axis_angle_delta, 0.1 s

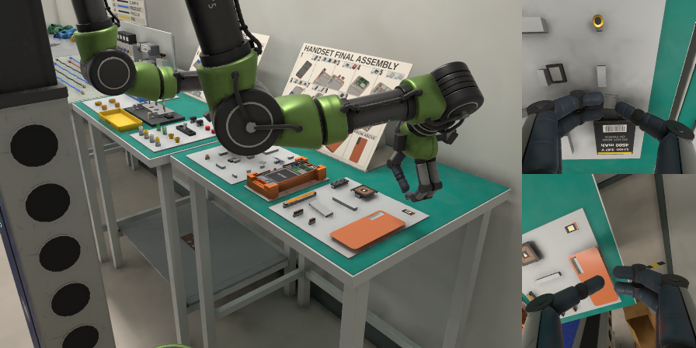R 483 -337 93, 0 0 -100, -26 -97 0, 10, tips 0 -14 129, 12 13 131, -12 13 131. L 462 259 7, 0 0 -100, 12 99 0, 14, tips 0 16 130, 12 -15 130, -12 -15 131. Base. Camera -229 -817 527, 54 73 -43, 80 -60 -2

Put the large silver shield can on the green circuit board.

right position: 0.0 0.0 0.0; gripper: 1.0; thumb: 0.0 0.0 0.0; index: 0.0 -0.1 0.0; middle: 0.0 -0.1 0.0
left position: 0.0 0.0 -0.6; rotation: 0.09 -0.71 0.70 0.5; gripper: 1.4; thumb: 0.0 0.0 0.0; index: 0.0 0.0 0.1; middle: 0.0 0.0 0.1
base: 0.0 0.0 0.0
